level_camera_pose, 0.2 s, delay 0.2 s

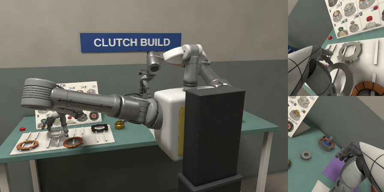R 2 351 1420, 0 100 0, -37 0 93, 104, tips 9 -10 133, 25 112 135, 7 113 135, -11 113 131. L -473 493 1136, -4 100 2, 87 4 -49, 104, tips 7 25 126, 27 -136 123, 7 -111 137, -15 -140 120. Base. Camera 564, 0 25 97, 100 0 0
R501588605500600500463500593104t500500500i500500500m500500500r500500500 L382623534496600502587504451104t500500500i500500500m500500500r500500500 B500500500

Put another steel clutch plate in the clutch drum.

L390617543498600502575503433104t501491505i501499499m500515501
